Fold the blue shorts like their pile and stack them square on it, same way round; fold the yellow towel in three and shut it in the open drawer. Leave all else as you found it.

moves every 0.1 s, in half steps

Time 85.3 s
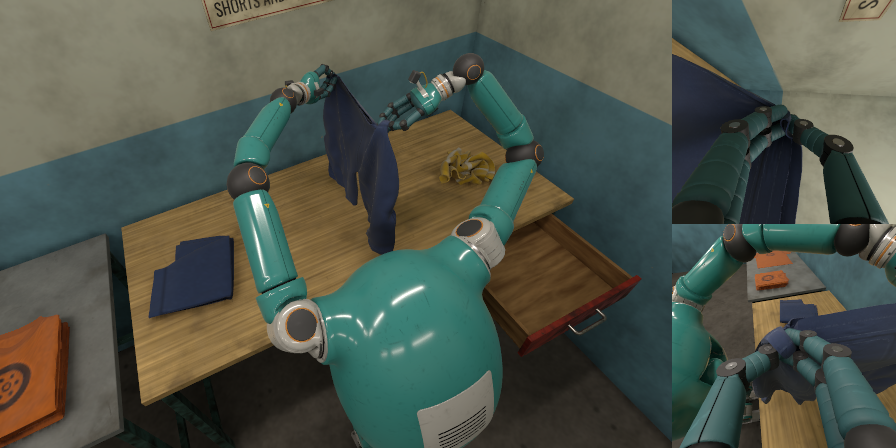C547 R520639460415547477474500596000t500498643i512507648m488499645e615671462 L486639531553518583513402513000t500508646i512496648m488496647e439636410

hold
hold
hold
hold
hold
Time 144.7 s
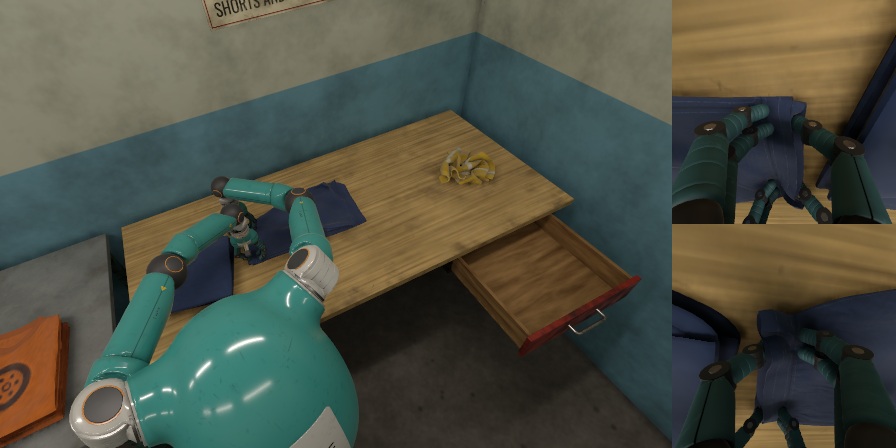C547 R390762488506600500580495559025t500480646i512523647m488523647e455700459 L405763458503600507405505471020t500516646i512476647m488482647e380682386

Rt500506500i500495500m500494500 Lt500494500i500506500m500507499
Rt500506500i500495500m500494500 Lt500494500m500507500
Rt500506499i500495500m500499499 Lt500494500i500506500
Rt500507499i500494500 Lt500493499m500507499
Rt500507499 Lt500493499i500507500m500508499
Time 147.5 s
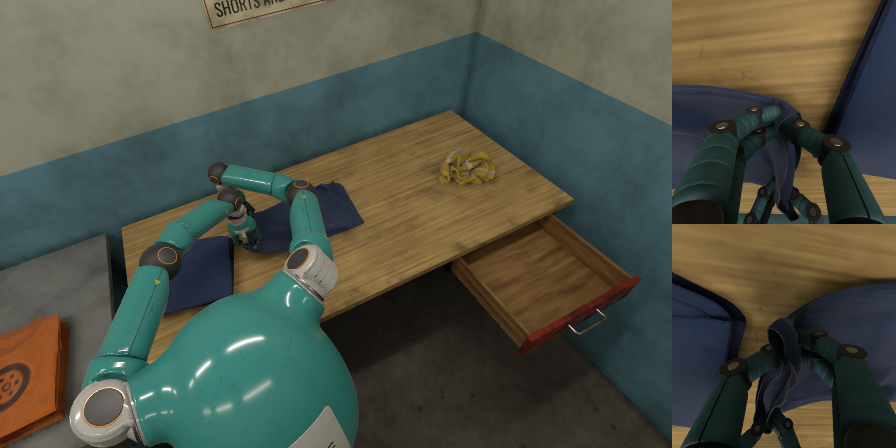C547 R392748489506600500580495559000t500500643i512516645m488517645e457694460 L406748459502600507405504471000t500503644i512489645m488491647e380673386

R500502500
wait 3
L500502500
hold
L502502499
L502502499
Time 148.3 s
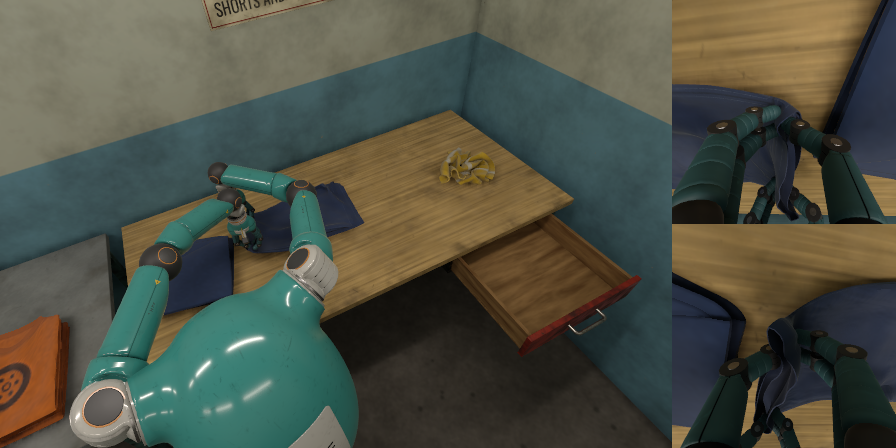C547 R392748489506600500580495559000t500500643i512516645m488517645e457694460 L406748459502600507405504471000t500503644i512489645m488491647e380673386

hold
hold
R502486499 L502488499
R503472497 L503472497503500500500
R503460497 L503460497
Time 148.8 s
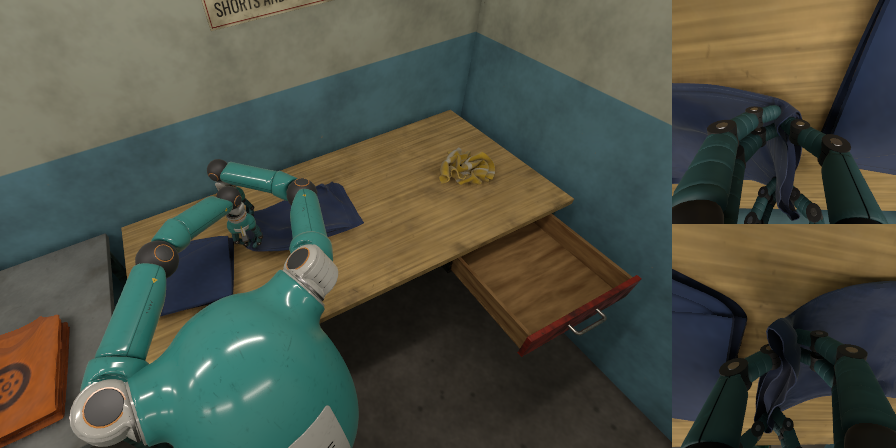C547 R392744489506600500580495559000t500500643i512516645m488517645e458693461 L406744459502600508404504471000t500503644i512489645m488491647e380670386

R503458497 L502458496503498500500
R503454497 L505454496
R503450497 L505450496503500500500
R505448496 L506450495504500502500
R505448496e503468503 L505446496
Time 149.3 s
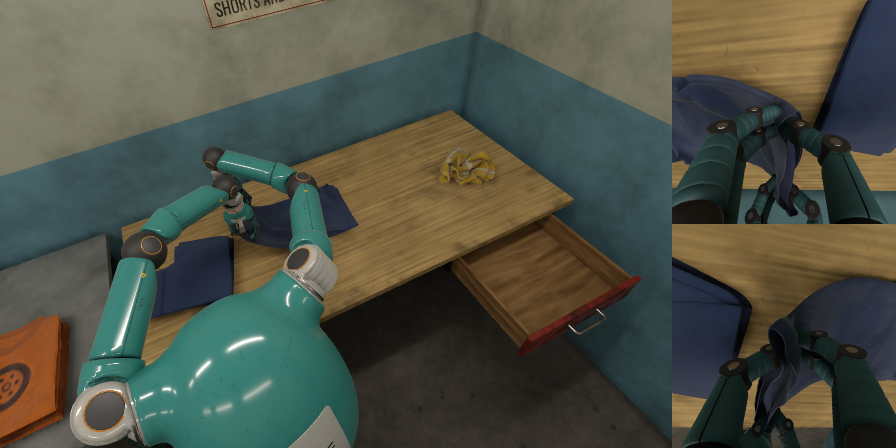C547 R393733488506600500580495560000t500500643i512516645m488517645e458687461 L407733458501599511405504470000t500503644i512489645m488491647e378659384

R505448496e503460503 L505448496501500502500
R506450498e501458502 L505450496504500502500
R503452497e503456500 L505452496
R503456497e502458499 L503454497
R503462497e502470499 L503462497501500502500
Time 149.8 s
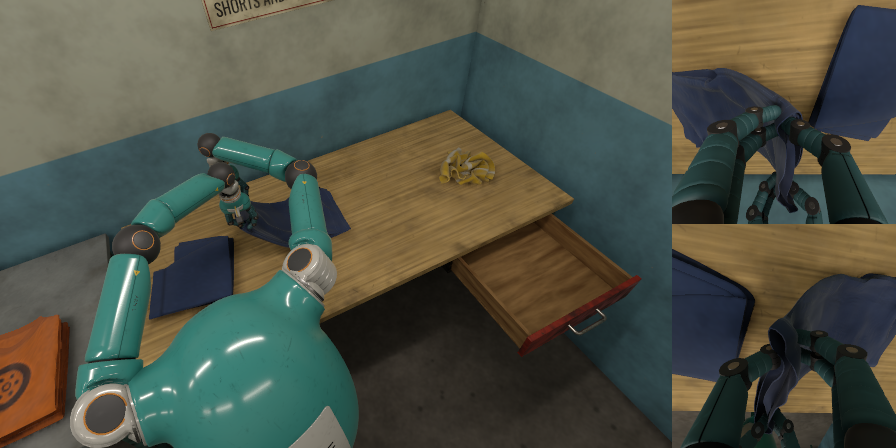C547 R395718487506600500580495560000t500500643i512516645m488517645e459676461 L409718457500599513405504470000t500503644i512489645m488491647e378651382

R503466500e502472499 L503466497
R503484500e502484499 L502484496
R500492500
L500500500
hold
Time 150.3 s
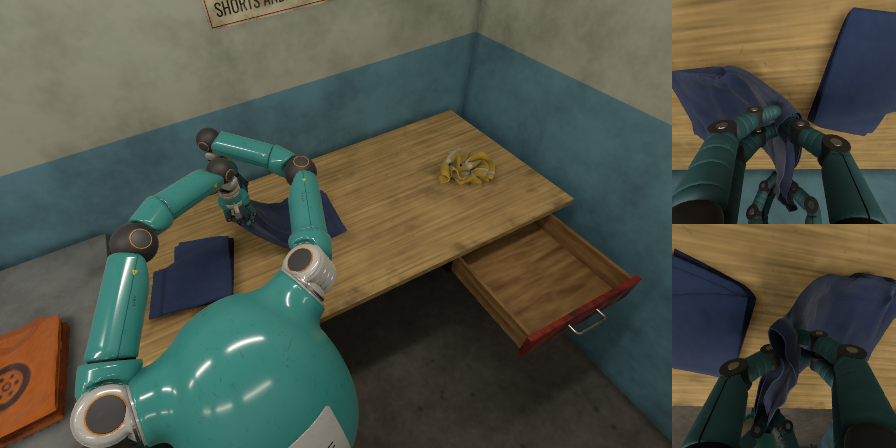C547 R395715487506600500580495560000t500500643i512516645m488517645e460673461 L409715457499599514405503470000t500503644i512489645m488491647e378649381

hold
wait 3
R500482497501502502500 L500482497503500500500
R500464494501502504500e504476499 L500464494506500500500
R499452493503500503500e510462494 L499452493507500502500
R501454492503500503500 L499454490
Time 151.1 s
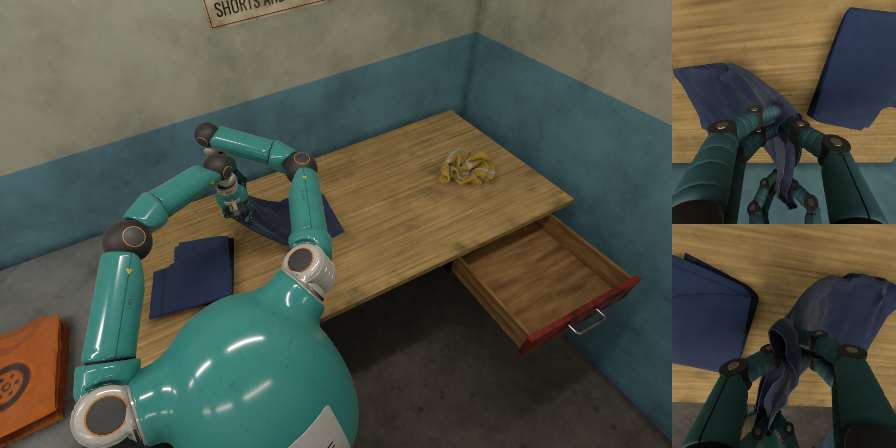C547 R395710486504600500581496559000t500500643i512516645m488517645e461668461 L409710456499599517405504470000t500503644i512489645m488491647e377643379

R499450493504500505500 L499450490504500502500
R499448493504500505500e508468493 L501448492504502502500
R501444492504500505500e511458491 L501444492505502503500
R501442492504500505500 L499442490507500502500
R501442492504500505500 L498440489506500500500
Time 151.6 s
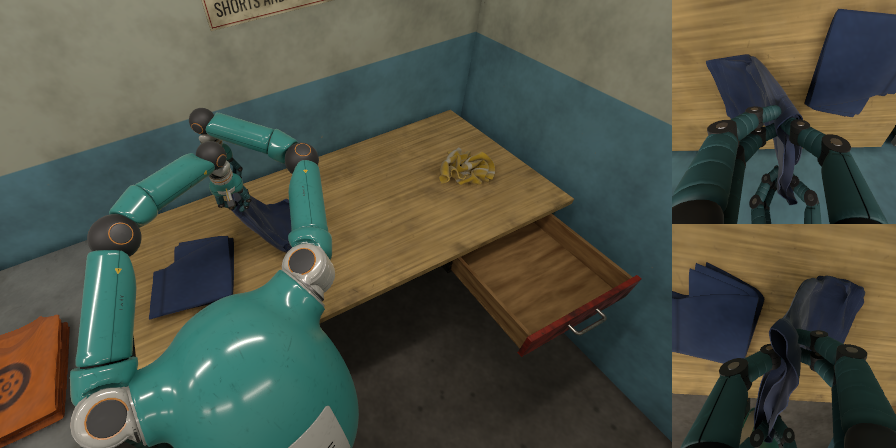C547 R395695484500600504581497559000t500500643i512516645m488517645e462659459 L409694454497597522404503471000t500503644i512489645m488491647e376635374

R501438492504500505500e508460488 L498436489504502502500
R499436490504500505500e505452485 L499436490505502503500
R499432490505500506500e505456485 L501432489507502502500
R501430489505500506500e504460486 L499430487507502502500
R501430489505500506500e501462483 L497428487507500502500e502480487
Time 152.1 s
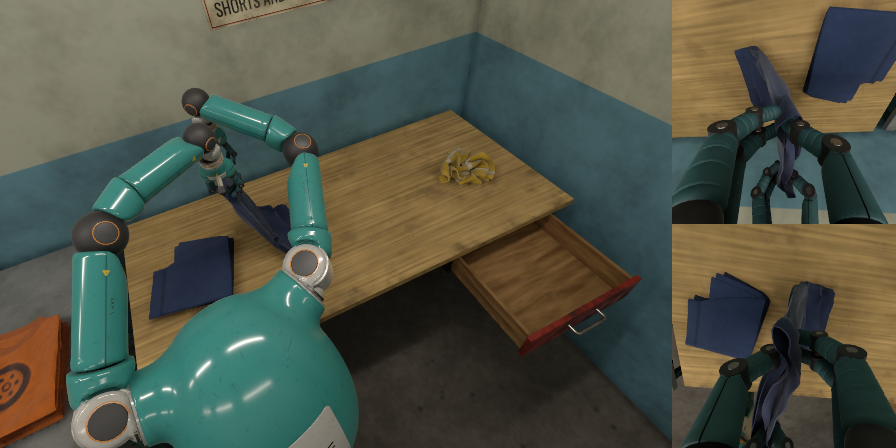C547 R395679482495600508581499559000t500500643i512516645m488517645e463648456 L409678451496596527404503473000t500503644i512489645m488491647e377626368

R497428487505500506500e499454480 L495426486507500502500e505468472
R493432485504500505500e493456480 L489432481507502502500e501462467
R486422481504500507500e489448472 L486424478508504501500e490460464
R482436479502502506500e483458475 L479436476507502499500e472480477
R480430480505502506500e481460472 L476428476507502499500e469482477
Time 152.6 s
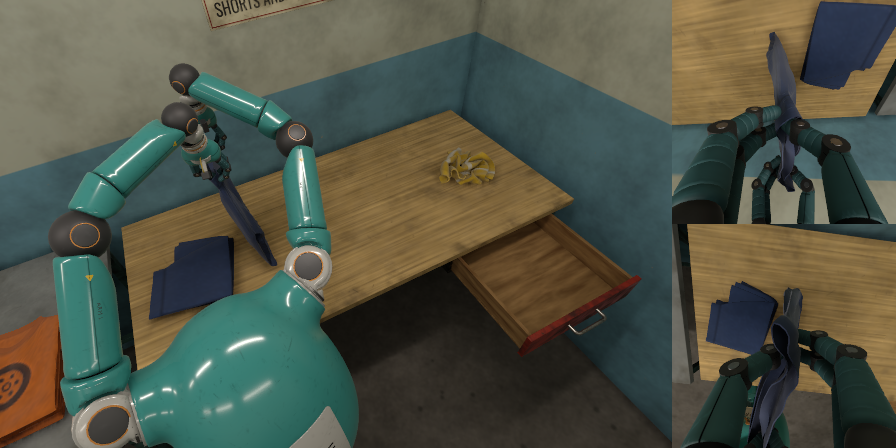C547 R393658477489599512581502559000t500500643i512516645m488517645e461636449 L405657446495594535403504475000t500503644i512489645m488491647e374618361

R480428477505500506500e478456469 L476426476506502500500e475486477
R482424476504500507500e477458467 L478426474508502501500e477484480
R479430476504502507500e471466470 L476432473507502499500e474488480
R468446475505502509500 L461450470503502500500e466490479
R454464474505502509500 L444472472498502501500
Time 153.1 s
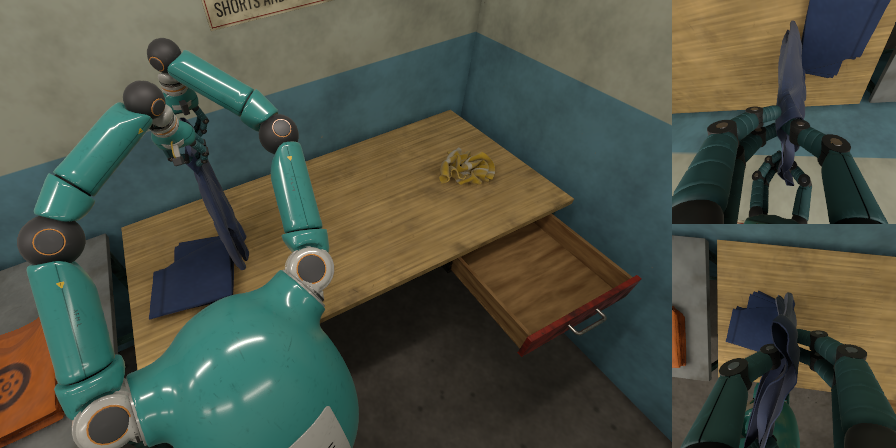C547 R386640470482597516581505558000t500500643i512516645m488517645e454626441 L398639439496592540403506477000t500503644i512489645m488491647e366614355

R442482473504502510500 L434490470496502501500
R434492470505502512500 L430496468496502501500
R431498470505502512500 L427500468494502502500
R431500470503500513500 L430500468494502502500
R433500471503500513500 L431500470493502501500
